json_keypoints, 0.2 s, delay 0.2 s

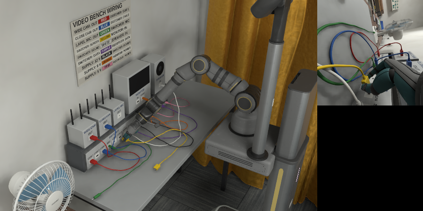R 568 250 43, 51 7 -85, 0 100 8, 8, tips 12 23 105, 13 51 105, 6 38 53. Base. Camera -394 1463 1174, 46 -72 -52, -84 -54 0
{"arm": {"points": [506.4, 241.7, 145.9, 568.2, 235.9, 42.2, 568.2, 264.3, 44.6], "thumb": [12.0, 23.2, 104.7], "index": [13.1, 50.7, 105.3], "middle": [5.8, 37.8, 52.7]}, "base": [0.0, 0.0, 0.000]}

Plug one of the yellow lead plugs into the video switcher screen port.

{"arm": {"points": [510.0, 242.6, 144.5, 574.2, 240.4, 42.7, 574.2, 260.3, 44.2], "thumb": [13.3, 35.8, 101.6], "index": [15.0, 39.2, 102.2], "middle": [5.8, 37.9, 52.7]}, "base": [0.0, -0.1, 0.000]}
